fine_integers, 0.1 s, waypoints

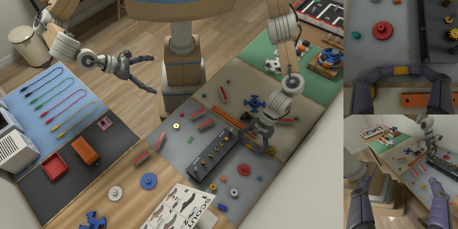R 304 -117 240, -15 82 -55, 98 8 -16, 126, tips 0 -74 146, 0 74 147. L 518 252 0, 37 -35 -86, -69 -73 0, 26, tips 0 22 129, 0 -21 129. Base. Camera 867 6 865, -52 -7 -85, 0 100 -8
30354,-11708,23951,-15805,-15790,-6803,12610,0,-7438,14612,0,7363,14674,51796,25224,-17,26560,-10594,7222,2646,0,2216,12887,0,-2090,12938,0,0,0

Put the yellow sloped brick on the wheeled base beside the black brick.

30339,-11685,23963,-15806,-15800,-6809,12610,0,-7436,14613,0,7360,14675,51698,25261,384,26620,-10594,7048,1179,0,1572,12660,0,-985,12505,-25,87,0
